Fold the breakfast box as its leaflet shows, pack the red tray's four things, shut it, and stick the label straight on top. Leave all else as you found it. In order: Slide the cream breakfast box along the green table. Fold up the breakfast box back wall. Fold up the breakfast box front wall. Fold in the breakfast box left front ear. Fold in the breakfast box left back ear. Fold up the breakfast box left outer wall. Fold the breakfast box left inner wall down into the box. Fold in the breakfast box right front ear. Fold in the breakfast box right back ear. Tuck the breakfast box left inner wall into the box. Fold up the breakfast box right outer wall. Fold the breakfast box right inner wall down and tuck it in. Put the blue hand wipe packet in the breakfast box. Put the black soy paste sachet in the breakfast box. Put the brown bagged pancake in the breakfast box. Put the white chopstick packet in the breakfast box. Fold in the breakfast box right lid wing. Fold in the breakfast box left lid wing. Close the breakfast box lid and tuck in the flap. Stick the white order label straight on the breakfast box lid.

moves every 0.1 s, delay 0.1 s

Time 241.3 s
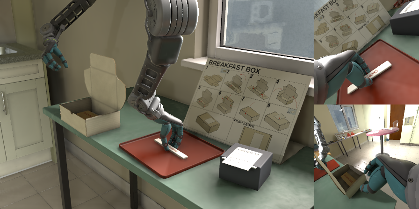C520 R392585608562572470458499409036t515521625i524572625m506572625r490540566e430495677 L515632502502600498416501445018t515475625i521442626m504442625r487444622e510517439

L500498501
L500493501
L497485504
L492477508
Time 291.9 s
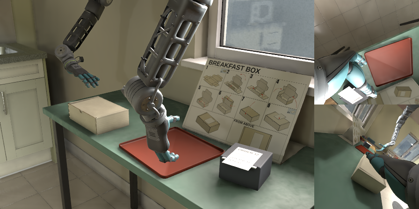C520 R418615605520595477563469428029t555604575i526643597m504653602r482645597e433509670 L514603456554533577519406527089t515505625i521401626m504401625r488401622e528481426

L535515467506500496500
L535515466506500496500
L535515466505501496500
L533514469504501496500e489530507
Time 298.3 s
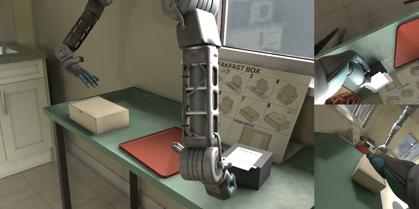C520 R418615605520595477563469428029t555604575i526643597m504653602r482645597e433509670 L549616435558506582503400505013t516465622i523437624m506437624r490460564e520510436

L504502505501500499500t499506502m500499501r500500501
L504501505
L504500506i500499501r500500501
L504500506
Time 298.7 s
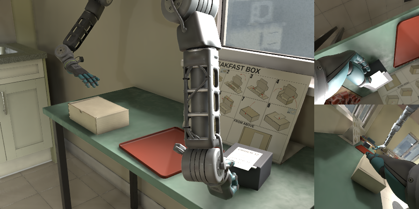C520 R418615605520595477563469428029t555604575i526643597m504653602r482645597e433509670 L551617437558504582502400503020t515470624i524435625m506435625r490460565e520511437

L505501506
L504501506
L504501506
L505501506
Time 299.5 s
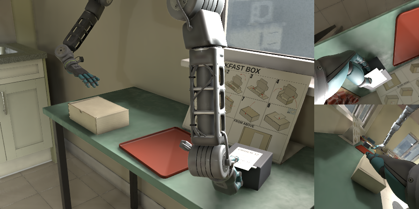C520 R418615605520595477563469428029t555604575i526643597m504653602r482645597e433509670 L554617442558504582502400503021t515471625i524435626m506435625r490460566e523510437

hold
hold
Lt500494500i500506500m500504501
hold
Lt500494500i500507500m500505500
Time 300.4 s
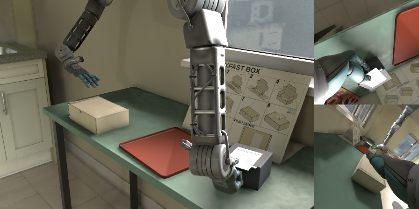C520 R418615605520595477563469428029t555604575i526643597m504653602r482645597e433509670 L555617442558504582502400503002t515462625i524446626m506444626r490460566e523509437

Li499504498m500503498
Lt501491497i498506498m500503498r500500497
Lt501490496m499503498
Li499506498m499504499r500500497
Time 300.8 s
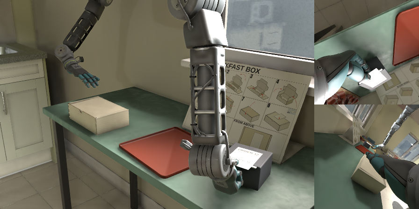C520 R418615605520595477563469428029t555604575i526643597m504653602r482645597e433509670 L555617442558504582502400503000t515460625i524448626m507447625r490460565e523509437

Lt501491497r500500497
L499499499m500503499
L498497497r500500497
L495494493
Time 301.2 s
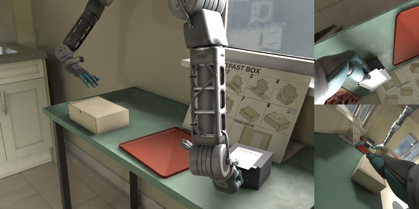C520 R418615605520595477563469428029t555604575i526643597m504653602r482645597e433509670 L555617442558504582502400503000t515460624i524448626m506448625r490460561e523509437

L492490488r500499497
L489487483
L487486482
L484485484r500499498
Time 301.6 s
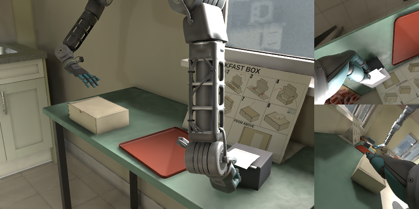C520 R418615605520595477563469428029t555604575i526643597m504653602r482645597e433509670 L552613438558504582502400503000t515460624i524449626m506448625r490459558e523506435

L480485489
L475487502500501500500
L469490516
L465491528499502501500
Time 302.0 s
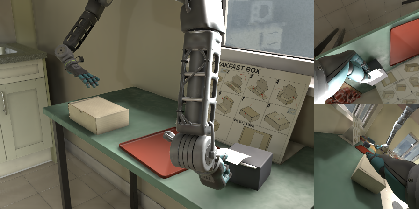C520 R418615605520595477563469428029t555604575i526643597m504653602r482645597e433509670 L543607434558504581502400504000t515460624i524449626m506448625r490458556e523500431

L463492533499502501500
L463492535499502501500e499487494
L462492536499502501500e497491495
L462492536499502501500
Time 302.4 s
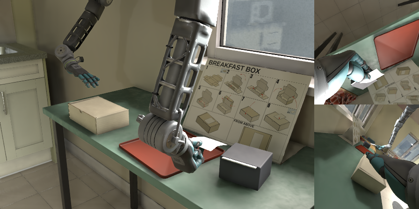C520 R418615605520595477563469428029t555604575i526643597m504653602r482645597e433509670 L528604448561506579503400505000t515460624i524449626m506448625r490458556e524492428

L463492536500502500500
L462492536500502501500
L462492536499502501500
L463492535
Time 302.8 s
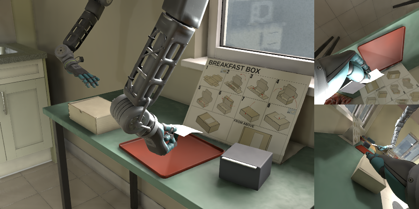C520 R418615605520595477563469428029t555604575i526643597m504653602r482645597e433509670 L511601463563507577505400506000t515460624i524449626m506448625r490458556e522492427

L462492536499501501500
L462492536499502501500
L463493536499502501500
L464495537499502501500
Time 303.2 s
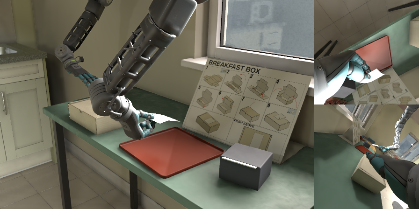C520 R418615605520595477563469428029t555604575i526643597m504653602r482645597e433509670 L495597479565509575506400507000t515460624i524449626m506448625r490458556e519497428

L465496539499503501500e479523505
L466498540
L468500541499502501500
L470502543499503501500
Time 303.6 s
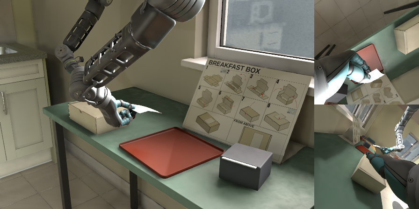C520 R418615605520595477563469428029t555604575i526643597m504653602r482645597e433509670 L479596495568511573507401508000t515460624i524449626m506448625r490458556e510507430

L469502543499503501500
L468502542499502502500
L469502542499502502500
L470502542499503501500
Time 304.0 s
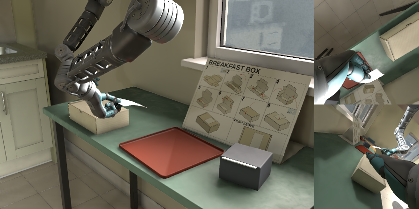C520 R418615605520595477563470428029t555604575i526643597m504653602r482645597e433509670 L466597513570513570509401510000t515460624i524449626m506448625r490458556e499520437

L469501543499503501500e464522524
L469501543498502501500
L469502542498502501500
L470505542499502501500
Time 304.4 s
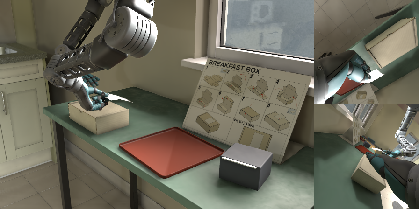C520 R418615605520595477563470428029t555604575i526643597m504653602r482645597e433509670 L452598532573516567511401511000t515460624i524449626m506448625r490458556e484530448

L470507541
L473510538500501501500
L476514533499500502500
L483517523498500503500
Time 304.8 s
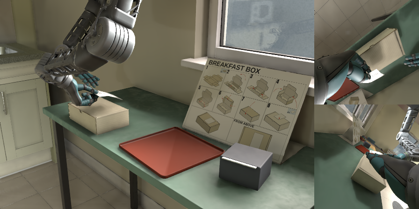C520 R418615605520595477563470428029t555604575i526643597m504653602r482645597e433509670 L439601549575517564512401511000t515460624i524449626m506448625r490458556e470536463

L491518513497500504500
L496516504496499504500
L498513500496499504500
L499508499497500504500
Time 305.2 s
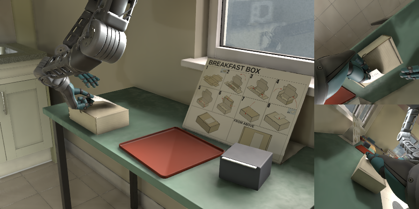C520 R418615605520595477563469428029t555604575i526643597m504653602r482645597e433509670 L434609556574523564517403515000t515460624i524449626m506448625r490458556e464538471

L500505499
hold
hold
hold
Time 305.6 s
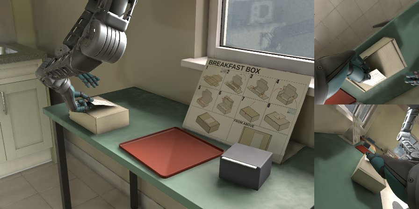C520 R418615605520595477563469428029t555604575i526643597m504653602r482645597e433509670 L434611555573527563520404518000t515460624i524449626m506448625r490458556e465538472

R504503496 L498500500499500500500
R508506492500500499500 L497500499497500499500
R512509486500500498500 L497500498496500499500
R516512483499500498500 L498501498496499499500
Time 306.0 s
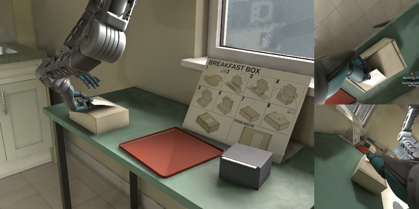C520 R420616604520595477562469428029t555604575i526643597m504653602r482645597e433510669 L433611555573528562520404520000t515460624i524449626m506448625r490458556e464538472

R518513481499500497500 L500502499497499501500
R518513480 L501502501497500502500e497498498
R516512481500499498500 L501502501497500503500
R515511482 L500501501497500504500
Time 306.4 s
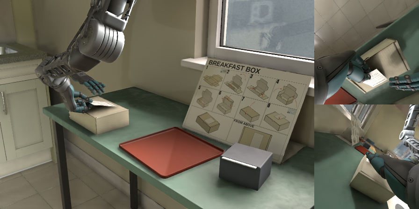C520 R427621596524594476561466429029t555604575i526643597m504653602r482645597e435516664 L433612555572532561520405525000t515460624i524449626m506448625r490458556e463537472

R514510484500500499500 L501502501498500503500
R513509485 L501501501499500502500
R508509489 L500501500499500501500
R505510492
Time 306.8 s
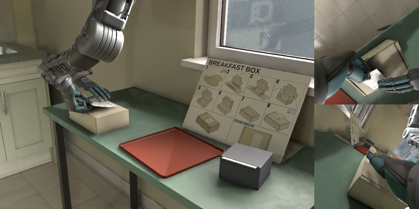C520 R434626589526594476561465429029t555604575i526643597m504653602r482645597e437521659 L433613555571537560524407528000t515460624i524449626m506448625r490458556e463537472

R502510496
R500510498
R499508500
R499506500r500498502
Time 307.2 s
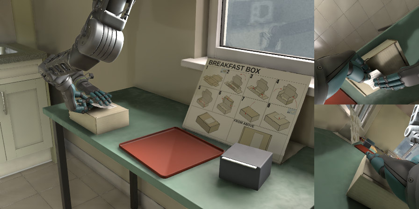C520 R435630586526594476561465429029t555604575i526643597m504653602r482646596e438524656 L433613555571537560525407528000t515460624i524449626m506448625r490458556e463537472

R500504500500500500500
R500502500
Rr500497504
Rm500498502
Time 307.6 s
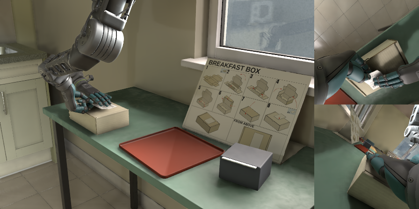C520 R435631586526593475561464429030t555604575i526644596m505654601r482647594e437525655 L433613555571537560525407529000t515460624i524449626m506448625r490458556e463537472

Ri501500501 Lt500493498i499504499r500499500
Rr500496506 Lt500498499i500501499m500501499
Rr501495506 Lt500501500i500499500m500499500r500501500
R500502501i500500499m499498503 Lt500503500i500496500m500496500r500501500
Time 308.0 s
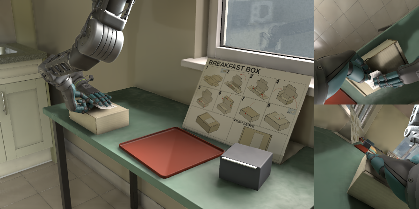C520 R435631586526593474561464429030t555604575i527644596m505654601r482648595e437525655 L433613555571537560525407529000t515461625i525449626m506448625r490457556e463537472

Ri499500500r501494507 L500500500t500505500i500494500m500494500
Ri499499500 Lt500516500i500484500m500486500r500501504
Ri500500499m500498502 Lt500525500i501472500m500471500r500501505
Rm500499501r501494506 Lt500531500i501469500m500454497r500500507
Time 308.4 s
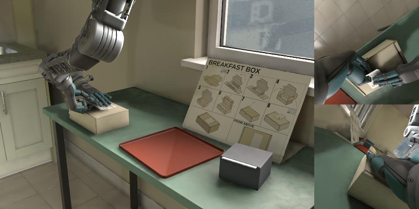C520 R435631586526593474561463430029t555604575i526643598m504654602r482646596e437525655 L433612556571537560525407529024t515476625i525431626m506443623r490459559e463537471

Li499477499m500451496r500501506
Rm500498502r501495505 Li499484499m500452495
Ri501501497r501495505 Li499486498m501457495
Ri501501497m501498502 Li499486499m501458496r500500501
